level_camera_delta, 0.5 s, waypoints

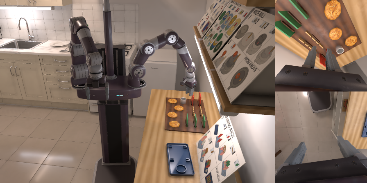R -221 609 1105, 0 100 0, 100 0 4, 94. L 389 795 1505, 10 98 15, -51 -8 85, 30. Base. Camera 998, 0 46 89, 100 0 0

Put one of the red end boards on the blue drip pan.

R500500500 L551542613501434493500 B500500500
